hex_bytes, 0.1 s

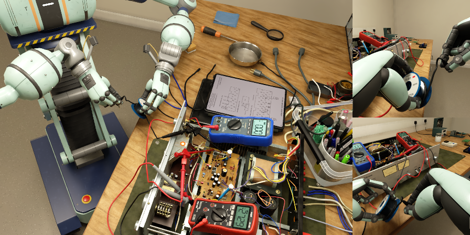R -149 736 707, 55 81 20, 33 1 -94, 0, tips 16 38 124, 16 54 125, 7 45 63, -10 43 56. L -74 783 724, -53 75 -39, -26 29 92, 36, tips 15 -21 123, 24 -73 125, 5 -71 125, -10 -43 56. Camera 879, 4 75 66, 100 -5 0

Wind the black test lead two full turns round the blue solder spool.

7D181E8547F97FE810FFF8008008008008008008008008008008008007D07F482E7DD749806C62800800800800800800800800800800800800
